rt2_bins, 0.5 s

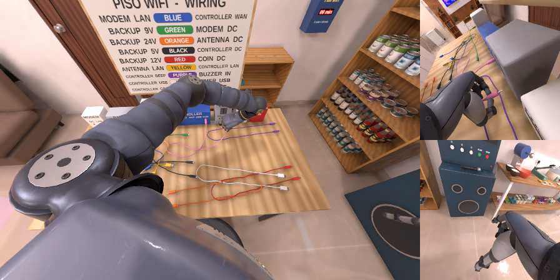R 451 -421 162, 34 3 -94, 10 -100 0, 72, tips 15 -12 123, 15 106 124, 6 43 74, -10 40 66, -21 39 60. L 588 240 37, 15 11 -98, 62 -78 0, 1, tips 18 -34 106, 19 -56 108, 7 -45 62, -10 -43 56, -22 -42 51. Base. Head 33 54. Camera 111 40 620, 49 32 -81, 55 -83 0

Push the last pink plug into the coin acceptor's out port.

0 128 128 128 128 128 128 65 128 128 128 128 128 128 128 128 128 128 128 128 128 128 128 140 137 127 127 131 128 255 128 128 129 128 128 128 128 128 128 128 128 128 128 128 128 128 128 128 128 128
